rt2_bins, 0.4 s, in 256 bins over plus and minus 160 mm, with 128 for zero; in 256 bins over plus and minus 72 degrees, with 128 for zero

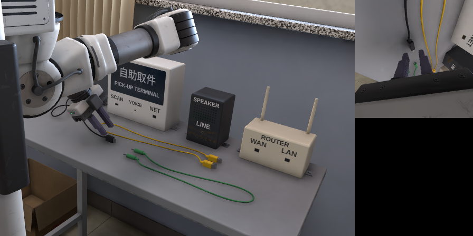R 613 215 51, 45 -34 -82, 89 16 42, 24. Camera -66 -549 531, 74 55 -39, 62 -78 10

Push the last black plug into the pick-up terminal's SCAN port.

0 127 129 116 128 128 123 207
